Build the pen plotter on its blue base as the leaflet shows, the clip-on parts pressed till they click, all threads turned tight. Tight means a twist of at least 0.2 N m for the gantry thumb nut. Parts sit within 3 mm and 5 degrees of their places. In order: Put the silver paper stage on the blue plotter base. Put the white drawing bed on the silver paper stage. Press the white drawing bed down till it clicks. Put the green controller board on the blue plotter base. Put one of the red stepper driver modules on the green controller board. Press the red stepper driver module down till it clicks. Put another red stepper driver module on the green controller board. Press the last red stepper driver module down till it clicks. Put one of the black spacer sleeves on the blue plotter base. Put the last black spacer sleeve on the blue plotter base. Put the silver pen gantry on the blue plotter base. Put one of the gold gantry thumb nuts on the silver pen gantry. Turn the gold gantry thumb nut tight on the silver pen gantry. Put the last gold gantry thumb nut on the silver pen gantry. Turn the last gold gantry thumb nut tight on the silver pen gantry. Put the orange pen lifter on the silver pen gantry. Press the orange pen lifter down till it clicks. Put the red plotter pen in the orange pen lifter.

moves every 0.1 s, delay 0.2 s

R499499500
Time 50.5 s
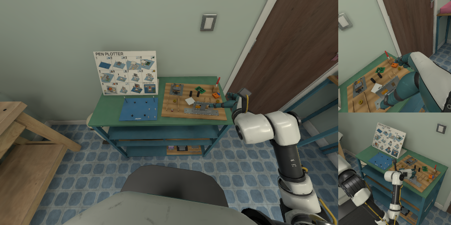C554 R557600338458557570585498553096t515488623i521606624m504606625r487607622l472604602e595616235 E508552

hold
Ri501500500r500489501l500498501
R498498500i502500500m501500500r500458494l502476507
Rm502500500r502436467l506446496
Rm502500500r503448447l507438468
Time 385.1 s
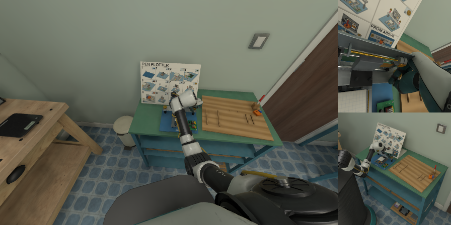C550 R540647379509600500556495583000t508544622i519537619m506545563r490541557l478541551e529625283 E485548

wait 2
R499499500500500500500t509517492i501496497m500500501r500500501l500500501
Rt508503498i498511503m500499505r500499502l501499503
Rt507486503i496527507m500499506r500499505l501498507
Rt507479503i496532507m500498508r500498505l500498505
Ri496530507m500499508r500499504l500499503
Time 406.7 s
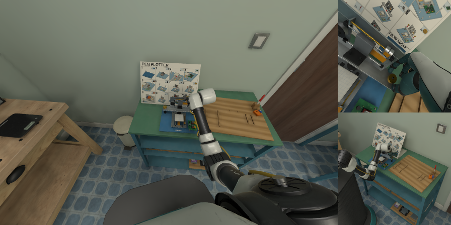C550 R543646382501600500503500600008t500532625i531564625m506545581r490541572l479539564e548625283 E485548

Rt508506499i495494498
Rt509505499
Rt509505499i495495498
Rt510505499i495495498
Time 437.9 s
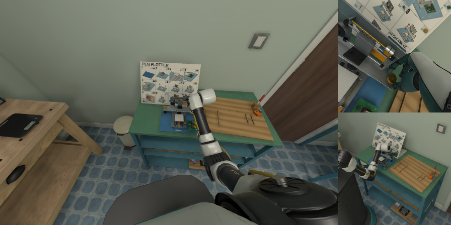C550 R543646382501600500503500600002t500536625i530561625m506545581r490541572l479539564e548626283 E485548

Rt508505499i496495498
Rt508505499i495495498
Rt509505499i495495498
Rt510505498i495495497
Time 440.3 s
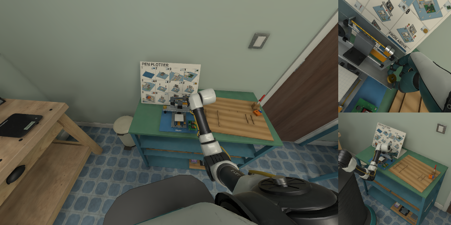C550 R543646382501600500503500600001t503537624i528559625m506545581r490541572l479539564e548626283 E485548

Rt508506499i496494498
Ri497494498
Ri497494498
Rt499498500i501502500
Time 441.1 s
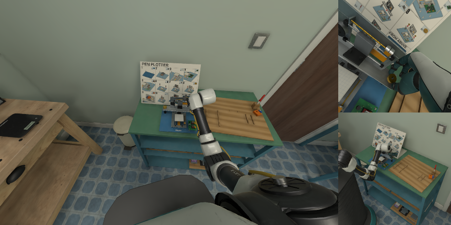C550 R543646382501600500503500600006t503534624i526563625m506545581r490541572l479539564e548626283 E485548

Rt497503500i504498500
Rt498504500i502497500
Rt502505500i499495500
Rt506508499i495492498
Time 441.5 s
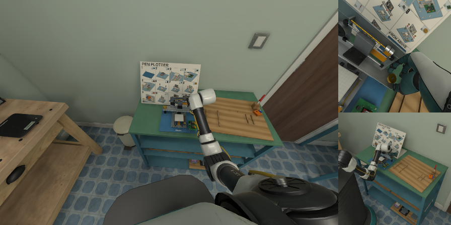C550 R543646382501600500503500600007t499533624i531564625m506545581r490541572l479539564e548626283 E485548

Rt509509499i494490498
Rt509505500i495494498
hold
hold
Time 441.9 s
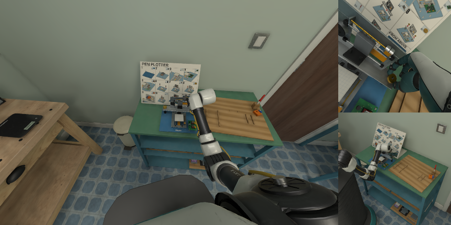C550 R543646382501600500503500600000t501538624i529559625m506545581r490541572l479539564e548626283 E485548

hold
hold
hold
hold
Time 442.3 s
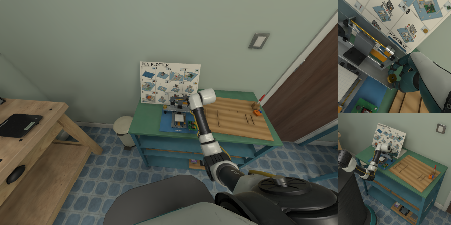C550 R543646382501600500503500600001t503537624i527560625m506545581r490541572l479539564e548626283 E485548

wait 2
Rt505507499
Rt501502499i500498499
Rt497498500i503503500
Rt497496500i503504500
Rt501494500i500506500
Rt507492500i493507500
Rt513493500i488507500
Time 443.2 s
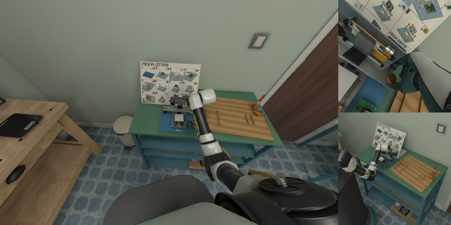C550 R543646382501600500503500600004t500535624i530562625m506545581r490541572l479539564e548626283 E485548

Rt513495500i488505500
Rt499501500i502499500m500500499r500500499l500500499
Rt501498500i499499500m500498495r500499496l500500496
Rt503497500i497499500m500498494r500499495l500500495
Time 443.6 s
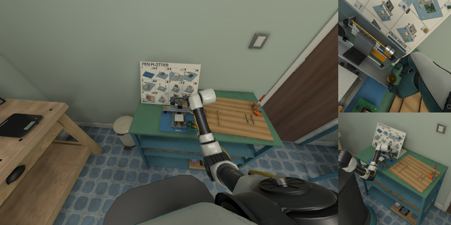C550 R543646382501600500503500600016t513527624i518570625m506545580r490541572l479539564e548626283 E485548

Rt506507500i493505500
Rt503506500r500500498
Rt501505500
Ri500498500
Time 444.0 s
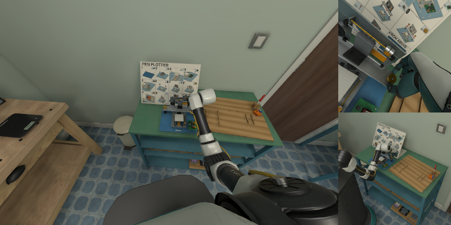C550 R543646382501600500503500600014t515529625i516571625m506544575r490540567l478539559e548626283 E485548

Rt501506498i501492499m500500498r500500498l501500499
Rt501508497i501490498m501500497r500500497l501500497
Ri501492499m501500497r500500497
Rt501508498m500500497r500500497
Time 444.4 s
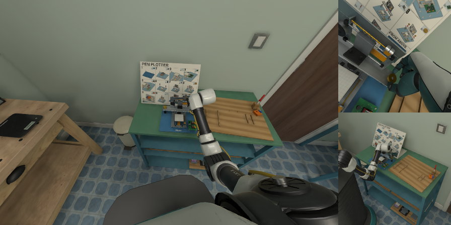C550 R543646382501600500503500600011t515531624i516569625m506543573r490540565l479539559e548626283 E485548

Rm500500497r500500497l500500498
Rm500500497r500500497l500500498
Rm500500497r500500497l500501498
Ri500497499m500500497r500500497l500501498
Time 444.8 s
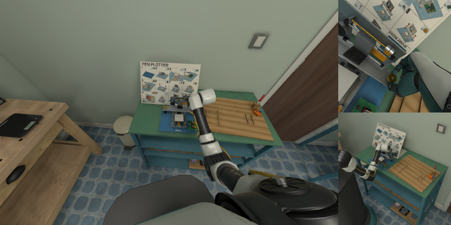C550 R543646382501600500503500600009t515531624i516566625m506543569r490540562l479540556e548626283 E485548

Rm500500497l500501498
Rm500500497r500501498l500501498
Rl500501498
Rm500501498r500501498
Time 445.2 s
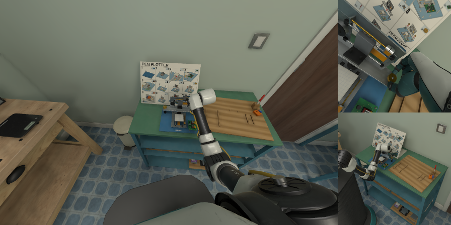C550 R543646382501600500503500600008t515531624i516566624m506543566r491540559l479541553e548626283 E485548

Rr499501499
Rr499501499
Rm500501499r499501499
Rr500502499
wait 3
Rt501504499i501496499m500500501r500499501l500500501
Rt500496500i500504500m500500502r500499502l500500502
Rt498495500i501505500m500500503r500499503l500499502
Rt493497500i506503500m500500503l501499502
Rt488502500i512498500r500500502
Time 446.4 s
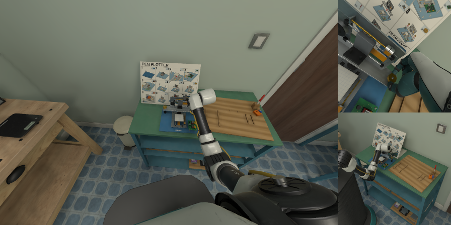C550 R543646382501600500503500600010t515530624i516566624m506545563r490542557l478542552e548626283 E485548

Rt486507500i514494500m500500502l501500502
Rt490509500i510492500r500500501
Rt497510499i502492499m500500502r500500501
Rt505510499i496490498
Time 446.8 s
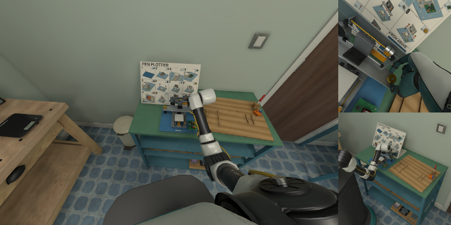C550 R543646382501600500503500600012t504529625i527567624m506545566r490542560l479541554e548626283 E485548

Rt509510499i494490498r500500501l500500501
Rt509506500i495494499
hold
Rt509505499i496495498
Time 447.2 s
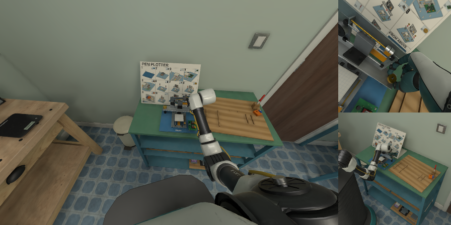C550 R543646382501600500503500600000t501538624i529559624m506545568r490542561l479541555e548626283 E485548

Ri496495498
Rt510505498i495495497m500500501
Rt511506498i495495497r500500501
Ri495495497
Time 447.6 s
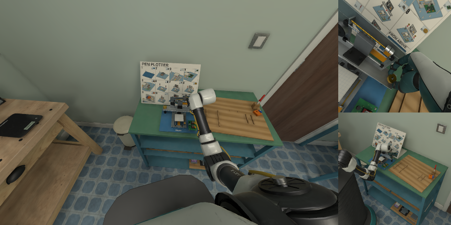C550 R543646382501600500503500600002t503536624i527560625m506545568r490542561l479541556e548626283 E485548

Rt511507498i496494498
Ri496494498
Rt504498500i498503500
Rt502495500i500506500
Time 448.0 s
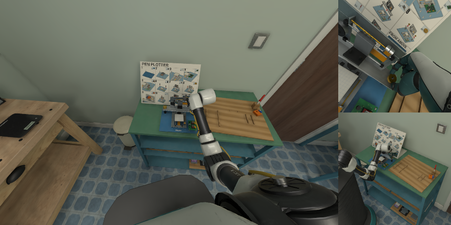C550 R543646382501600500503500600005t506534624i522563624m506545569r490542562l479541556e548626283 E485548

Rt501495500i502506500
Rt497498500i504503500
Rt493502500i507498500
Rt491505500i509495500
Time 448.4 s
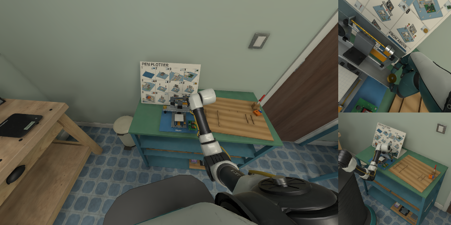C550 R543646382501600500503500600013t509529624i521568624m506545569r490542562l479541556e548626283 E485548

Rt492507500i508494500
Rt497507500i503493500
Rt504509500i498492499
Rt508510499i494490498
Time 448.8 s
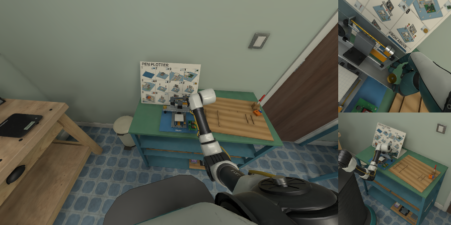C550 R543646382501600500503500600008t500532624i530565624m506545569r490542562l479541556e548626283 E485548

Rt510506500
hold
Ri496494498
hold
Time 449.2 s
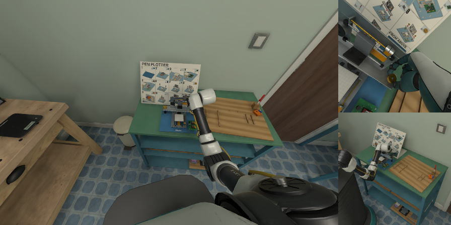C550 R543646382501600500503500600000t502538624i529560624m506545569r490542562l479541556e548626283 E485548

Ri496494498
Rt508505499
Rt509505499i496494498
hold
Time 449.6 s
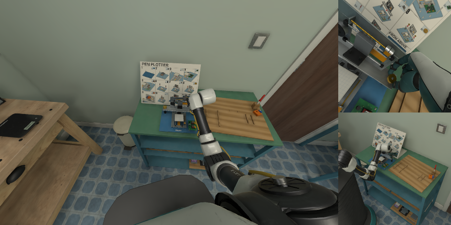C550 R543646382501600500503500600001t502537624i527560625m506545569r490542562l479541556e548626283 E485548

hold
Rt501499500i500501499
Rt500497500i502503499
Rt498496500i503504499
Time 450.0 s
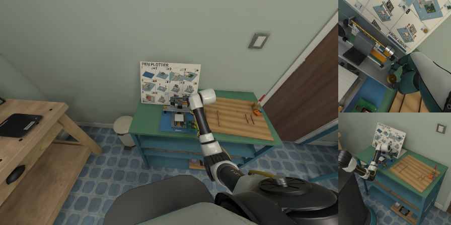C550 R543646382501600500503500600003t503536624i525562625m506545569r490542562l479541556e548626283 E485548

hold
Rt497499500i503500500
Rt497502500i504498500
Rt497503500i504497500
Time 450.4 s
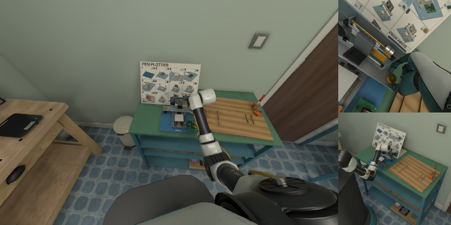C550 R543646382501600500503500600009t502532624i528566624m506545569r490542562l479541556e548626283 E485548

Rt499504500i501496500
Rt503506500i497494500
Rt507509500i494491499
Rt509510499i494491498
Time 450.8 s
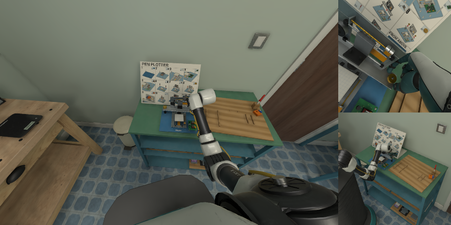C550 R543646382501600500503500600004t499535624i532562624m506545569r490542562l479541556e548626283 E485548

Rt509505500i496494498
hold
Ri497495498
hold
hold
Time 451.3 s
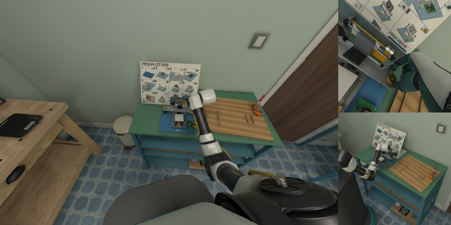C550 R543646382501600500503500600000t502538624i528559624m506545569r490542562l479541556e548626283 E485548

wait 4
Rt505506499i498495498
Rt500500499i501500499
Rt497497500i504504500
Rt498495500i502505500
Rt503493500i498507500
